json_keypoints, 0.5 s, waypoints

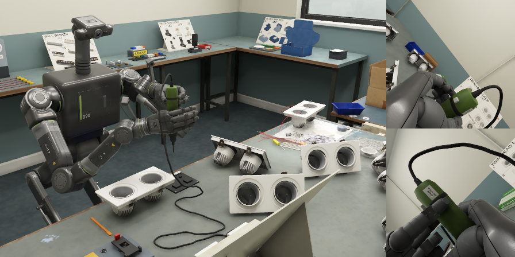R 593 47 1122, 24 96 14, 92 -27 29, 86, tips 15 -4 125, 21 97 125, 4 97 125, -12 98 122, -28 95 107. L 572 4 1167, 70 -72 -1, -72 -70 0, 32, tips 15 -22 124, 23 -69 126, 6 -70 125, -10 -43 56, -22 -42 51. Base. Camera 1492 -877 1572, -63 68 -37, 73 69 1
{"right": {"points": [564.6, -68.1, 1105.7, 544.3, 61.4, 1106.8, 641.3, 33.3, 1137.5], "thumb": [14.9, -3.6, 124.8], "index": [21.0, 96.9, 125.4], "middle": [4.1, 96.9, 125.2], "ring": [-12.4, 97.5, 121.6], "little": [-27.5, 95.5, 106.8]}, "left": {"points": [488.1, 89.6, 1168.2, 553.1, -14.6, 1166.8, 590.5, 21.9, 1166.7], "thumb": [14.7, -22.1, 124.3], "index": [23.3, -69.3, 125.6], "middle": [6.1, -69.6, 125.1], "ring": [-10.2, -43.1, 56.1], "little": [-21.9, -41.7, 51.0]}, "base": [0.0, 0.0, 0.000]}

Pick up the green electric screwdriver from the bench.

{"right": {"points": [564.5, -62.9, 1106.4, 544.4, 66.6, 1107.7, 641.3, 38.4, 1138.3], "thumb": [15.3, -4.2, 124.2], "index": [20.9, 96.7, 125.8], "middle": [4.1, 96.7, 125.2], "ring": [-12.4, 97.8, 121.6], "little": [-28.0, 97.3, 105.5]}, "left": {"points": [487.9, 89.5, 1168.8, 558.1, -9.6, 1167.6, 585.0, 16.6, 1167.5], "thumb": [19.7, -46.1, 117.3], "index": [22.7, -56.7, 122.3], "middle": [5.4, -59.1, 121.9], "ring": [-10.6, -42.6, 55.8], "little": [-21.5, -41.7, 51.0]}, "base": [0.0, 0.1, 0.000]}
